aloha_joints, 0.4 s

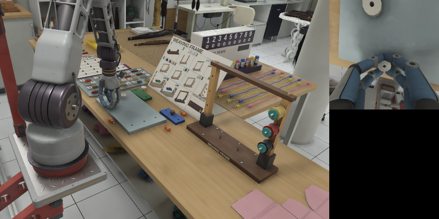R joints -43 30 127 0 23 113, 579 294 34, 0 0 -100, 34 -94 0, 0, tips 18 -7 145, 18 7 145, -18 10 145, -18 -10 145. Torso joints 440. Base. Camera 119 -678 648, 54 67 -51, 81 -59 8
[-0.755, 0.523, 2.224, 0.009, 0.395, 1.971, 0.00, 0.018, -0.007, 0.145, 0.018, 0.007, 0.145, -0.018, 0.010, 0.145, -0.018, -0.010, 0.145, 0.440, 0.000, 0.000, 0.000]

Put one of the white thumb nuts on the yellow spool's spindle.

[-0.751, 0.478, 2.229, 0.002, 0.422, 1.964, 0.00, 0.019, -0.007, 0.145, 0.018, 0.007, 0.144, -0.018, 0.007, 0.145, -0.018, -0.007, 0.145, 0.440, 0.000, 0.000, 0.000]
